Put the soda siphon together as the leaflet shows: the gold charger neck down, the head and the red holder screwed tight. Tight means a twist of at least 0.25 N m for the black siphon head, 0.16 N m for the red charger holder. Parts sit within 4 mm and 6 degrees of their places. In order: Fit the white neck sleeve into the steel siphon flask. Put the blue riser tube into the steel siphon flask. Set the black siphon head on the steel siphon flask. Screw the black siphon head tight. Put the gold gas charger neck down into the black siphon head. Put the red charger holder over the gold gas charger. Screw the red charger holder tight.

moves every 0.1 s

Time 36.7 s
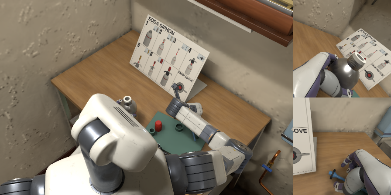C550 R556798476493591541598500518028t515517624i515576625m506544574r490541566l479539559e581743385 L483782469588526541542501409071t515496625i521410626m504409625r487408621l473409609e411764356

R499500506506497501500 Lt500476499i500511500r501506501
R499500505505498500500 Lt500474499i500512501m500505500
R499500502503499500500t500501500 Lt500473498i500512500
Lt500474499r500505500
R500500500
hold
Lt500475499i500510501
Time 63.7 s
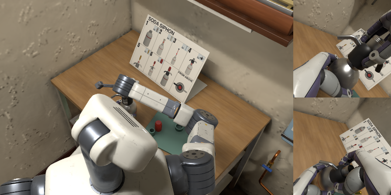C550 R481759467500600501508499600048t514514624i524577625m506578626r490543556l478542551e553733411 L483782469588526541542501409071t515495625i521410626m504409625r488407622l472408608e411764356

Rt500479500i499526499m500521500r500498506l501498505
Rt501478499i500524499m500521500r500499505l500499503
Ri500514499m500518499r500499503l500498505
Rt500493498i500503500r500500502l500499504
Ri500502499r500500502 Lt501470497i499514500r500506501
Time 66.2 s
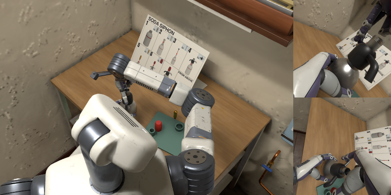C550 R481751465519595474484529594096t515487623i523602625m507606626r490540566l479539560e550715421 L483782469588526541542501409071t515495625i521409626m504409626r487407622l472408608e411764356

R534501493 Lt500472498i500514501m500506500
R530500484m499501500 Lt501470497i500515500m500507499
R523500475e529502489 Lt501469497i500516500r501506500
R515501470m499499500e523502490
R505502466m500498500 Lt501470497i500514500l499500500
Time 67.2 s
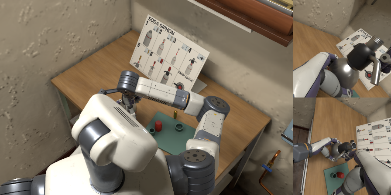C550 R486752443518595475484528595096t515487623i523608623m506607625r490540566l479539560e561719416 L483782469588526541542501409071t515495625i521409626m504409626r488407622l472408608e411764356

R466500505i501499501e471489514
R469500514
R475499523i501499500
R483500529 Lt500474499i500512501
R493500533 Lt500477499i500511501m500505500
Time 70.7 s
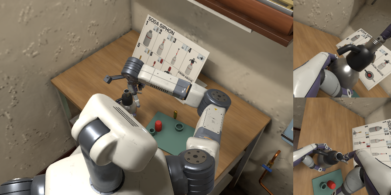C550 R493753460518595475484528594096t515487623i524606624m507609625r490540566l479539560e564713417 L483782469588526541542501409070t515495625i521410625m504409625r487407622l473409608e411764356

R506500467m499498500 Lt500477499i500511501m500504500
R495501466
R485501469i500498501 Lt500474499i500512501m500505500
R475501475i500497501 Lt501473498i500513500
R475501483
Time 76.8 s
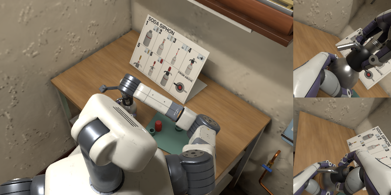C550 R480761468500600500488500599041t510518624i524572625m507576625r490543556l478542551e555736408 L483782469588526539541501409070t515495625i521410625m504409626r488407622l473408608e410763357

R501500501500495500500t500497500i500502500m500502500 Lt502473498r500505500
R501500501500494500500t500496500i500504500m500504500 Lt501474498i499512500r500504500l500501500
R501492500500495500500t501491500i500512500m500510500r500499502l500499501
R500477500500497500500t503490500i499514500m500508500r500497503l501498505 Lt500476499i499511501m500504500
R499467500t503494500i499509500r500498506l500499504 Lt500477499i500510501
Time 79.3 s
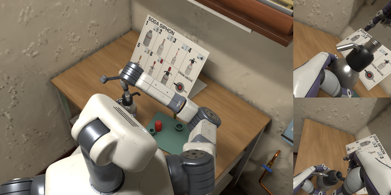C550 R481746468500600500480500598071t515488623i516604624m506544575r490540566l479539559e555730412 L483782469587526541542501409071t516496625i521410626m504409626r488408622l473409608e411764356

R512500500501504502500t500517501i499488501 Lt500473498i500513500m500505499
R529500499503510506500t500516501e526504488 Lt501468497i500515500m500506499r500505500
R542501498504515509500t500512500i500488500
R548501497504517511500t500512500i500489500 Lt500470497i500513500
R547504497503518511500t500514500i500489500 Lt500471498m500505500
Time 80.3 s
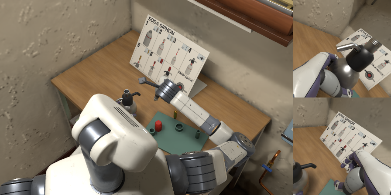C550 R516755467474595518532491594024t515519624i515574625m506544574r490540566l479539559e583739389 L483782469587526541542501409070t515495625i521410626m504410625r488408622l473409608e411764356

R530529497504517510500m500500501
R529531497504518510500t500504499i500495499 Lt500472498i499512501m500505500
R529534497503518510500t501519495i502480494m500500498r500501498l500501499 Lt500474498
R529537498504518510500t500502500i500497500m500501500r500501500l500501500 Lt500475499i500511501
R529537498504517510500t499496502i499505502m500500501l500500501 Lt500474498i500513500
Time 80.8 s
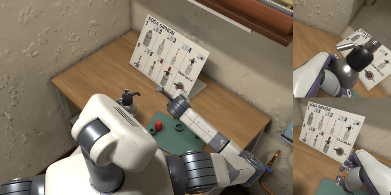C550 R531771467465588533561494579008t515530623i516563624m506544573r490541566l479540559e589744373 L483782469587526541542501409071t515495625i521410626m504409625r488408622l473409608e411764356

R528537498504517510500r500500501 Lt500472498i500514501
R527535498504517509500t500496501e498512475
R524532498503516509500i500502500
R516522498502511506500 Lt501470497i500515500
R507510499 Lt501468497i500516500m500506500
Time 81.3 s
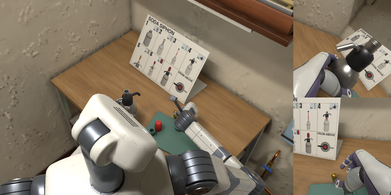C550 R542786467463581546578501562018t515524625i515570626m506543575r490540566l479539560e588750361 L483782469587526541542501409070t515495625i521410626m504409625r488408622l473409608e411764356

hold
Lt501470497i500514500
Lt501471497
R498502502 Lt501472498i499513501
R494510506 Lt500474498i499512500m500505499
R491518511501501500500 Lt500475499i500512501
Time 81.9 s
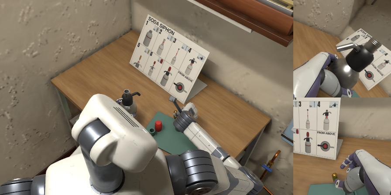C550 R541788468463581546578500562018t515524625i515570626m506543575r490540566l479539560e587751361 L483782469587526541542501409070t515495625i521410626m504409625r488408622l473409608e411764356

R490522512 Lm500504500
R492518510 Lt501476499i500511501
R496510506 Lt501474498i500512500m500505500
Lt501470497i500515500m500506499
hold
Lt501472498i499513500m500505499
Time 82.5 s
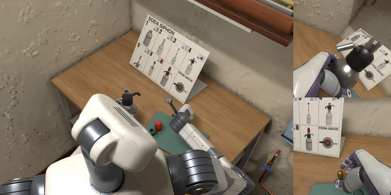C550 R538794472463580547579500561018t515524625i515570626m506543575r490540566l479539560e581755364 L483782469588526541542501409070t515495625i521410625m504410625r488408622l473409608e411764356

Rt500504500i500497500 Lt501476499i499511501m500504500
Rt500506500i500494500 Lt501477499i500510501
R500500500499501500500t500506500 Lt501478499r500504500l500499500
R500500500500500500500t500505500i500494500 Lt501476499i500512501
R500500500500499499500t500505500i500494500 Lt501474499r500505500
Rt500505500i501494500 Lt501474498i500513500l500503501
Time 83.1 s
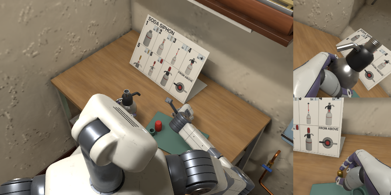C550 R538794472464580547579500561006t515531625i515563626m506543575r490540566l479539560e581755364 L483782469588526541542501409071t515495625i521409626m504409626r488407622l473408608e411764356

R500500500500500500500t500501500i500497500 Lt501472498i500514500m500505499
R499500500500501501500t500506498i501494498m500500499r500500499l500500499 Lt501471497i499515500m500506499l500501500
Rt501511496i502489496m500500497r500500497l500500497 Lt501473498i499513501
Rt501514495i502487495l501500497 Lt501475499i500512501m500505500
Rm500500497r500500497 Lt501477499i500511501m500504500l500499500
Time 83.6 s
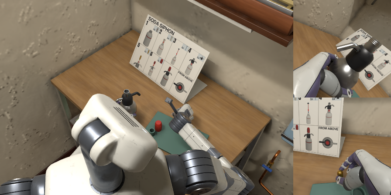C550 R538794472464580547579500561004t515533624i516560625m506544572r490540564l479539557e581755363 L483782469588526541542501409071t515495625i521409626m504409625r488407622l473409608e411764356

R498488500500499500500t501514496m500500497r500500497l501501497e505495504 Lt501476499i500512501
R495472500i502487496m500500497e508492507 Lt501474498i500513500m500505499l500502501
R486459500500497500500m500500497r500500497l500500498e505492512 Lt501472498i500514501m500506500l500501500
R474455499500496500500m500500497r500500497l500500498e498496516 Li500514500
R466453498500494499500 Lt501474498i500513500m500505500l500501500
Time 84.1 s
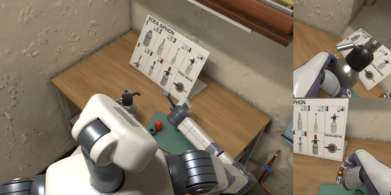C550 R533780471462580546577500564004t515533624i516560626m506544568r491540560l479540554e582752368 L483782469587526541542501409070t515495625i521410626m504409625r488407622l473408608e411764356

R463453498500494500500t502513496m500500497r500501497l500501498
R463453498500494500500 Lt500475499i499511501
R463453498500494500500m500500497e483496529 Lt500477499i499510501m500504500
R463453499500494500500m500501498r499501499l500501499e482494531 Lt500478499
R463453499500493500500e478493533 Lt500475499i500512501
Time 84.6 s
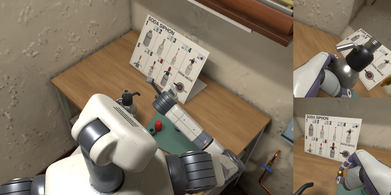C550 R514757470458580542570500571004t515533624i516560626m506544564r490541557l479541552e574751381 L483782469587526541542501409071t516496625i521410626m504409626r488408622l473409608e411764356

R462455498500493500500e475493533 Lt500473498i500513500m500505499
R460456498500493500500e472491534
R457459498500493500500e467490534 Lt500472498
R453465498500494500500e463489532 Lt500474499i500512501
R453477498500495500500 Lt500475499i500511501m500504500
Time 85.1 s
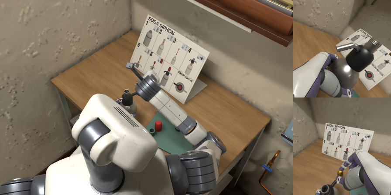C550 R493736468453580537562499579004t515533624i516560626m506545563r490542556l478541551e559747397 L483782469587526541542501409070t515495625i521410625m504410625r488408622l473409608e411764356

R458490498500496500500 Lt500476499i500510501
R472498498500497500500 Lt500474498i500512500
R488500499 Lt500472498i500513500m500505500r500505500
hold
R501500500500499501500 Lt500473499i500512501
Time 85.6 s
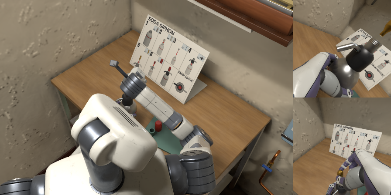C550 R481733468452581535558499581004t515533624i516560626m506545563r490542556l478541551e549745401 L483782469587526541542501409070t515496625i521411625m504410625r488408622l473409608e412764356

Lt500475499i500511501m500504500
hold
R500501500 Lt501471498i499513501m500505500
R501505499500500499500 Lt501469497i499514500m500506499r500506500
R501510499501500498500 Lt501468497i499515500
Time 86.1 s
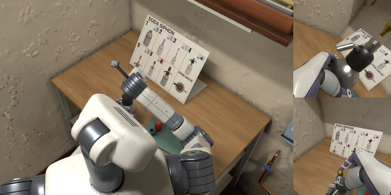C550 R481734467452580535558500582004t515533624i516560626m506545563r490542556l478541551e550746401 L483782469587526541542501409071t515496625i521410626m504410626r488408622l473409608e411764356

R501512499
R500514500 Lt501470497i500514500
R500516500 Lt501471498i500513501m500505500
R500516500 Lt500472498i500512501
R500511500e504502497 Lt500473498
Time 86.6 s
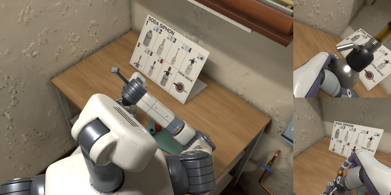C550 R482741467453581535558498582004t515533624i516560626m506545563r490542556l478541551e552749397 L483782469587526541542501409071t516495625i521410626m504410626r487408622l473409609e411764356

Lt500471498i500514500
R500500500 Lt501470497i500515500
hold
Rt503512497i502488496m500500499r500501499 Lt500471498i500513501
Rt501505499i501495499r500501500 Lt500473498i500512500
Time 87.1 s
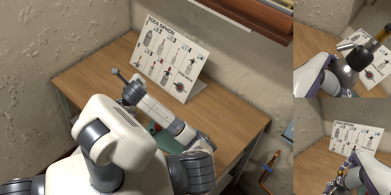C550 R482742467453581535558498582004t515533624i516560626m506545563r490542556l478541551e552749397 L483782469587526541542501409070t516495625i521410626m504410626r487408622l473409609e411764356

Rt500499500i500501500m500500501r500499500 Ll500499500
Rt499498500i499503500m500500501r500499500
R500499500t499496500i499504500 Lt500474499i500511501m500504500
R504493497t500490499i500510499m500499503r500500503l500499502 Lt500476499r500505500l500499500
R508485493t500492500m500498504r500499504l500498505 Lt501477499i500510501l500501500
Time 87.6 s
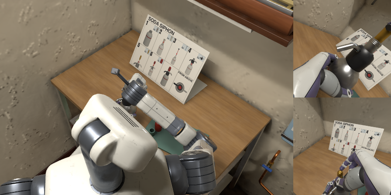C550 R482741467453581535558498582013t515527624i515566626m506545564r490541557l478541552e553749397 L483782469588526541542501409071t515495625i521410626m504409626r487408621l473407608e411764356

R511481491i500505500m500497505r500501505l500499504 Lt501475498i499512500
R511481492m500500506r500499505 Lt501472498i499513500m500505499
R508487494m500501506r500499504l500500502
Rr500499503 Lt501474499i500511501
Rr500500502 Lt501476499m500504500
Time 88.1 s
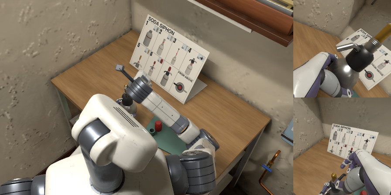C550 R487734464453581535558498582020t515522625i515572626m507543573r490540564l478540557e555747398 L483782469588526541542501409070t515495625i521410625m504410625r487408621l473409608e411764356

Rr500500502l501500502
Lt500474499
hold
Rt500495501i500507501m499500507l500499501
Rt500484502i502517502m499504525
Rt500473500i505526500m497535546
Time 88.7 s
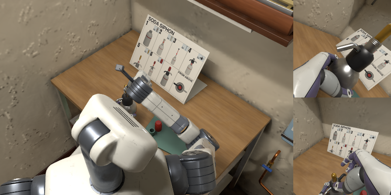C550 R486734464453581535558498582038t515511626i516585628m506545593r490540566l478539559e555747398 L483782469588526541542501409071t515496625i521410626m504409625r487408621l473409608e411764356

Rt500472497i506525497m498559541
Ri506516497m501549522
Rm504527503
Rm502512499
Rm501507500
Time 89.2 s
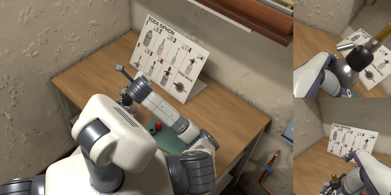C550 R486734464453581535558498582096t515488623i523606624m506604625r490540566l478539559e555747398 L483782469588526541542501409071t515496625i521410626m504409625r487408621l473409608e411764356

Lt501471497i500514500m500505499r501506500l499500500
Lt501469497i500515500m500506499
hold
R502504500499499498500t500514501i500491501m500490500 Lt501471498i500513501m500505500
R508514498498494495500t500517501i500488501m500488500 Lt501473498i500512500
R514525497497489491500t500514501i500488500m500488500 Lt501474499m500504500
R518530496497486489500t500513500i500489500m500488500e534497486
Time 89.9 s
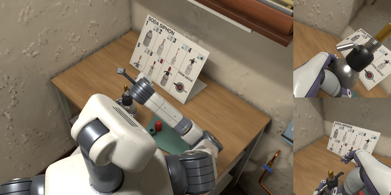C550 R489739463456584530551496586075t515504624i523593625m506594625r490540566l478539559e559747396 L483782469588526541542501409070t516495625i521410625m504409625r488408621l473409608e411764356

R519531495497486488500t500513500i500488500m500488500e535495486 Lt500475499i499511501
R518530495497486489500t500506500i500488500m500488500
R518531495497485489500t500504500i500495500m500495500
R518531495497485488500t500503500i500495500m500495500 Lt501472498i500513501m500505500
R518532495497486488500m500496500 Lt501470497i500514500
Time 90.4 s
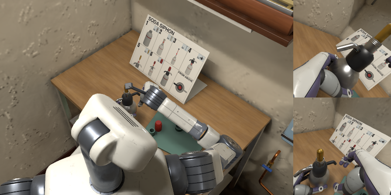C550 R499755460468593516527493596050t515515624i523579626m506580625r490540566l478539559e575744390 L483782469587526541542501409071t515496625i521410626m504409625r488408621l472409608e411764356

R517531495497486489500i500498500m500498500 Li500515500m500506499
R518532495497486489500m500498500 Lt501470497
R518531495497485488500m500499500 Lt501472498i500513501
R517531495497485488500 Lt501474499i500512501m500505500r500506501
R517531495497486489500e516489494 Lt500476499i500511501m500504500l500499500
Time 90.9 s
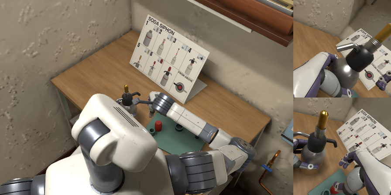C550 R509771457485599505500495600045t515517624i523577626m506577625r490540566l478539559e584741385 L483782469587526541542501409071t515495625i521410626m504410625r488408622l472409608e411764356

R516531494497486489500e514490495 Lt501475498i500512500r500505500
R516528495498487490500e512492496 Lt501471498i499514500m500505500r500505500
R513523496498490492500 Lr500504500l500503501
R507513498499495495500 Lt501473498i500512500r500505500
Lt501475499i500512501l500501500
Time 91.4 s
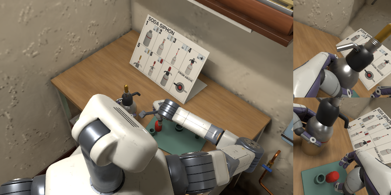C550 R516784455500600500481500598045t515517624i523577626m506577625r490540566l478539559e589737383 L483782469588526541542501409070t515495625i521410625m504409626r488407622l472409608e411764356

Li500511501
Lt501477499m500504500l500499500
R500500501 Lt501474498i500513500m500505499
R500510501500499501500 Lt501473498l500502501
R500523502 Ll500503501
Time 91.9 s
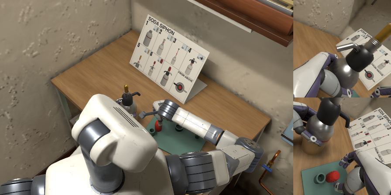C550 R516785455500600500480500598045t515517624i523577626m506577625r490540566l478539559e589738383 L483782469588526541542501409070t515495625i521410625m504409625r488407622l472408608e411764356

R500531501 Lt501474498l500499500
R500529500 Lt501476499i500511501l500501500
R500520499 Lt501477499i500510501m500504500
Lt501478499l500501500
Lt501477499i499511501
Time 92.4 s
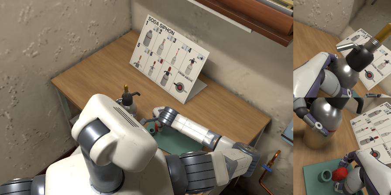C550 R516796455500600500480500598045t515517624i523577626m506577625r490540566l478539559e587741381 L483782469587526541542501409071t516495625i521410626m504409625r488408622l473409608e411764356

Lt500475499i499512501m500505500
hold
Rt500509500i500490500m500490500 Lt501472498i500514500r500506500
Rt500512500i500488500m500488500 Lt501469497i500515500m500506500
Rt500511500i500489500m500492500
Rt501505499i500497499m500498499r500500499 Lt501470497i500513500
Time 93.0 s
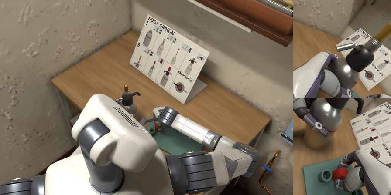C550 R516796455500600500480500598027t515525625i523567626m506568626r490540566l478539559e587741381 L483782469587526541542501409070t516495625i521410626m504410626r488408621l473409608e411764356

R500500500500499500500t501511497i500496498m500495497r500500497l501501498 Lt501472498m500505500
Rt502517494i499493497m500491496 Lt500473498i500512500
R500495500500500500500t501513497i499494499m500493498r500500497l501501497 Lt500475499i500511501m500504500
R499481500500500500500t501513497i499493499m500492498r500500497 Lt500476499i500510501
R497469501500496500500r500500497l500500498 Lt500477499
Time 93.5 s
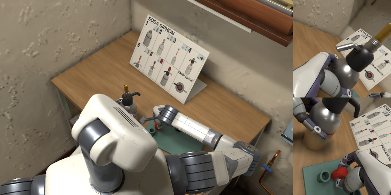C550 R516791455500600500479500598025t515527624i524566625m506567625r490540562l479540556e588740381 L483782469587526541542501409071t516496625i521410626m504410626r488408621l473409608e411764356

R495466502500489500500r500500497l500500498 Lt500474498i500512500m500505499
R493468503500483500500 Lt500472498i500513500
R492470503500481500500r500501497l500501498
R491470503500480500500 Lt500474499i499511501
R492469503500480500500r500501498l500501498
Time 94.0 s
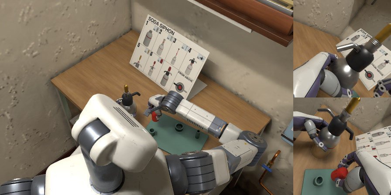C550 R512776457500600500451500587025t515526624i524566625m506567625r490541558l478541553e591732386 L483782469587526541542501409071t515496625i521410626m504410625r488408621l473409608e411764356

R491469503500479500500 Lt500476499i500510501m500504500
R491470503499479500500t500514496r500501499l500501498 Lt501473498i500513500
R492470503499480500500 Lt501470497i500514500m500505499
R492470504500480500500r499501499
R491470503500480501500r499501499 Lt500472498i500512501m500505500
